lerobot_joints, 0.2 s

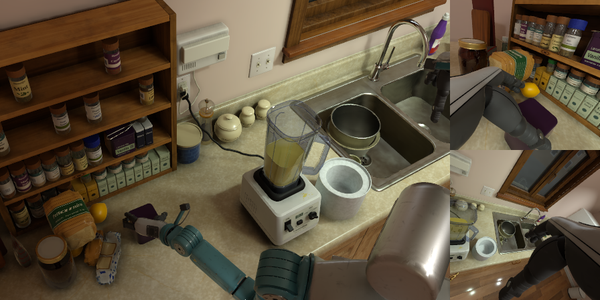R joints 162 -12 -108 26 -53 109 -141, 346 12 770, 0 0 -100, 100 0 0, 96, tips 15 -12 123, 21 106 124, 4 106 125. L joints 12 -5 64 102 -13 -38 65, 329 655 122, 73 34 -59, 38 -92 -6, 96, tips 15 12 123, 21 -106 124, 4 -106 126. Torso joints 491. Camera -485 308 1391, 67 10 -74, 22 -97 7
{"right_j1.pos": 162.0, "right_j2.pos": -12.4, "right_j3.pos": -108.1, "right_j4.pos": 25.9, "right_j5.pos": -53.0, "right_j6.pos": 108.7, "right_j7.pos": -140.7, "right_grip.pos": 100, "right_thumb_x.pos": 15.0, "right_thumb_y.pos": -12.0, "right_thumb_z.pos": 123.1, "right_index_x.pos": 21.2, "right_index_y.pos": 105.6, "right_index_z.pos": 124.3, "right_middle_x.pos": 4.0, "right_middle_y.pos": 106.3, "right_middle_z.pos": 125.3, "left_j1.pos": 12.2, "left_j2.pos": -5.2, "left_j3.pos": 63.7, "left_j4.pos": 102.5, "left_j5.pos": -13.3, "left_j6.pos": -38.0, "left_j7.pos": 64.5, "left_grip.pos": 100, "left_thumb_x.pos": 14.9, "left_thumb_y.pos": 12.5, "left_thumb_z.pos": 122.8, "left_index_x.pos": 21.1, "left_index_y.pos": -105.8, "left_index_z.pos": 124.2, "left_middle_x.pos": 4.0, "left_middle_y.pos": -105.9, "left_middle_z.pos": 125.5, "t1.pos": 491.0}

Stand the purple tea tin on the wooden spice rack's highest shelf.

{"right_j1.pos": 162.0, "right_j2.pos": -12.3, "right_j3.pos": -108.1, "right_j4.pos": 26.1, "right_j5.pos": -53.0, "right_j6.pos": 108.6, "right_j7.pos": -140.6, "right_grip.pos": 100, "right_thumb_x.pos": 15.0, "right_thumb_y.pos": -12.0, "right_thumb_z.pos": 123.1, "right_index_x.pos": 21.2, "right_index_y.pos": 105.6, "right_index_z.pos": 124.3, "right_middle_x.pos": 4.0, "right_middle_y.pos": 106.3, "right_middle_z.pos": 125.3, "left_j1.pos": 21.8, "left_j2.pos": -11.0, "left_j3.pos": 70.1, "left_j4.pos": 101.6, "left_j5.pos": -27.7, "left_j6.pos": -33.2, "left_j7.pos": 71.2, "left_grip.pos": 100, "left_thumb_x.pos": 14.9, "left_thumb_y.pos": 12.5, "left_thumb_z.pos": 122.8, "left_index_x.pos": 21.0, "left_index_y.pos": -105.1, "left_index_z.pos": 124.6, "left_middle_x.pos": 4.1, "left_middle_y.pos": -106.0, "left_middle_z.pos": 125.5, "t1.pos": 491.1}
